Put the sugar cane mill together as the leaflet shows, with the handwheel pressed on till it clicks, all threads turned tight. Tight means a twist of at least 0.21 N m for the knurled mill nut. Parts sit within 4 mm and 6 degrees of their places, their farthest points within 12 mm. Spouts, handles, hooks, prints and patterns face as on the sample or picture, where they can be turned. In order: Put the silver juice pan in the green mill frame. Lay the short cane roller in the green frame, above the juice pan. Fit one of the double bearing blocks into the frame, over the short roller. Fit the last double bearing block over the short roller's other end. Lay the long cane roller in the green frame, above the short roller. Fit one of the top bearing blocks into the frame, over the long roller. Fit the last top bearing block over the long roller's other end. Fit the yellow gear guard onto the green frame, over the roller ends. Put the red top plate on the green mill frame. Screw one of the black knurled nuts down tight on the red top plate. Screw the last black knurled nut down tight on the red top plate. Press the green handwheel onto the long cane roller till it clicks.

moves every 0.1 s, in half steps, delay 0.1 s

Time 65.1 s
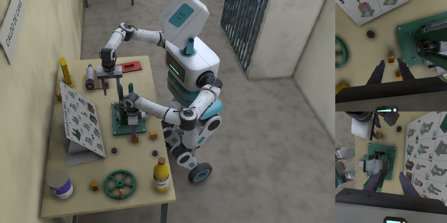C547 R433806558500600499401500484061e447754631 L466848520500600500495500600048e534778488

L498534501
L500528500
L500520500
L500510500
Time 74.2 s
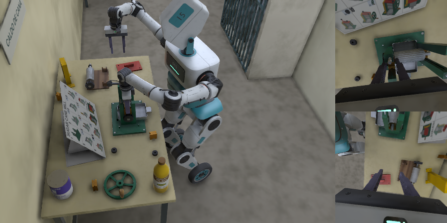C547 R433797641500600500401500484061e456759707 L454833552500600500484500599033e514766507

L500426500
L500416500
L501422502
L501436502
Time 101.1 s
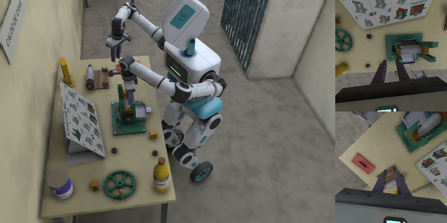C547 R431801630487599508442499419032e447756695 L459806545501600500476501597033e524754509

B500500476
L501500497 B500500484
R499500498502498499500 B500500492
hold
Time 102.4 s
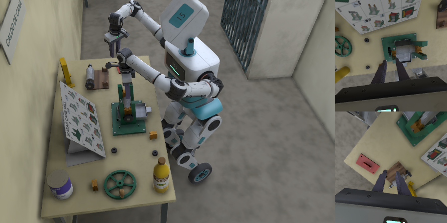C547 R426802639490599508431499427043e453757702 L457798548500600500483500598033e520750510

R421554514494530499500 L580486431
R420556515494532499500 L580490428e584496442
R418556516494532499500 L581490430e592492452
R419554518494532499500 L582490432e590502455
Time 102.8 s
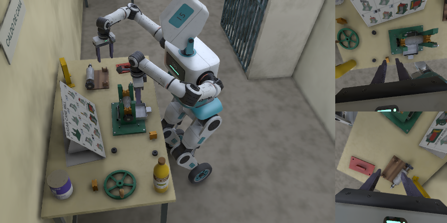C547 R410813642494600505416498445074e450762702 L474794533500600500483500598033e537747498

R420554515493532497500 L581492430e586512460
R420556515493532497500 L582492427e592508470
R421558514496530498500 L581490430e591510476
R428560512496528498500 L581490430e587514481
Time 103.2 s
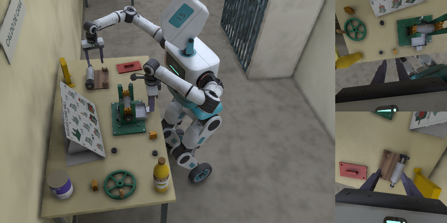C547 R392826646499600502405499467074e446765697 L492792518500600500483500598033e557748489

R449562509497520499500 L581492430e587514488
R470558505498512501500 L578496432e586514493
R487542501 L565510445e568524492
R496528498 L547528459e549534491
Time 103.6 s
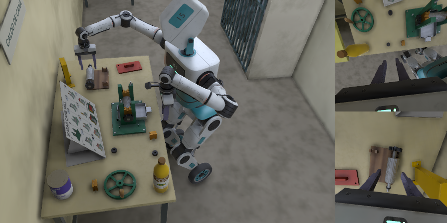C547 R381839648501600500402501482074e442769691 L509791503500600500483500598033e577752486

R499514498 L526532477
R500504500 L509524492
L502514499500500500500
hold
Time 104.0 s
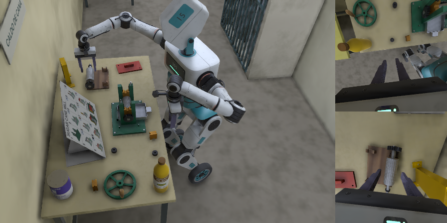C547 R380842648500600500401500483074e442771691 L516796497500600500483500599033e584758484

hold
hold
hold
R500510500
R500522500500502500500
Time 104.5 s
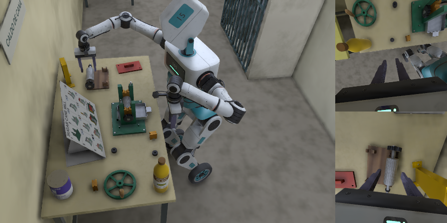C547 R380842648500600500401500483074e442771691 L516797497500600500483500599033e584758484

R499536503
R499544503
R500544500
R502540499
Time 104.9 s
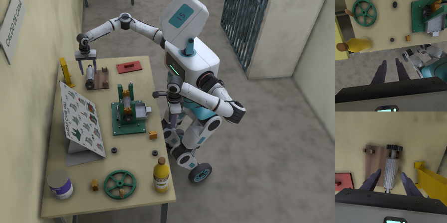C547 R380849648500600500401500484074e441773691 L516797497500600500483500598033e584758484

R500532500
R500524500
R499514498
hold
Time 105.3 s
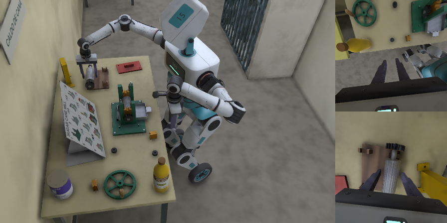C547 R380857648500600500401500484074e440776691 L516797497500600500483500598033e584758484

hold
R500498500500500500493
hold
hold
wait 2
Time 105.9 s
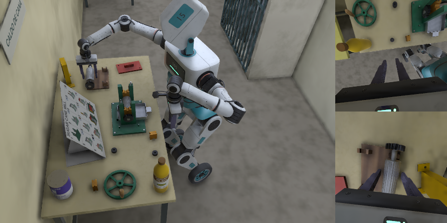C547 R380857648500600500401500484074e440776691 L516797497500600500483500598033e584758484

R500500500500500500493
hold
R500500500500500500493
hold
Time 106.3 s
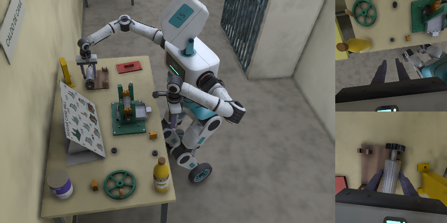C547 R380857648500600500401500484060e440776691 L516797497500600500483500598033e584758484

R498500501500500500493
hold
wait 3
R498490501
R500474500e504484502
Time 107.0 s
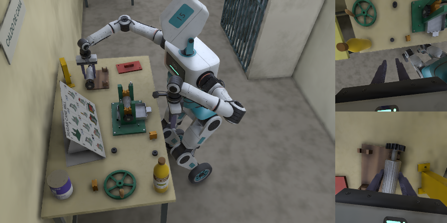C547 R380857648500600500401500484052e440776690 L516797497500600500483500598033e584758484

R501446497
R505418490
R517400478
R532404464
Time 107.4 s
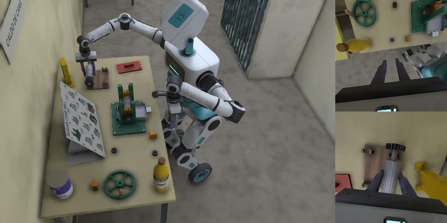C547 R381849648501600500401501484052e441772691 L516797497500600500483500598033e584758484

R548416444
R560430434
R564436429e502468485
R564438429e503462479
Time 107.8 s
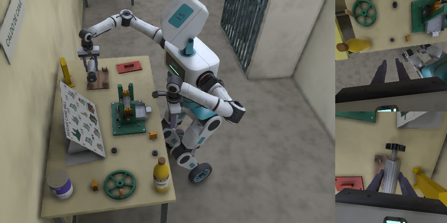C547 R390833637500600500401500484052e443766691 L516797497500600500483500598033e584758484

R563438427e503462475
R564438429e501468471
R564438429e502464466
R566438428e502466461
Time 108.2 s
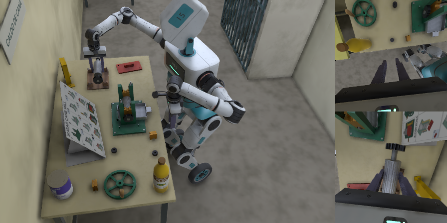C547 R404821621500600500401500484052e443759685 L516797497500600500483500598033e584758484

R566438428e504464457
R564440429e506462454
R566442428e508462448
R568448427e510462444
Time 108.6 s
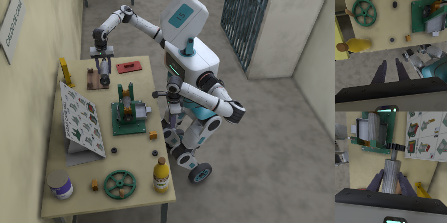C547 R418810606500600500401500484052e443751676 L516797497500600500483500598033e584758484

R568452424e512464440
R570458423e515468437
R572468422e518472434
R572478422e519476432
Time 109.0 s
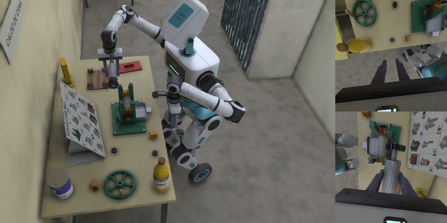C547 R433801589500600500401500484052e446744662 L516797497500600500483500598033e584758484

R572488422e520480431
R568498427e520486433
R548518449e511498453
R523532473e500508477
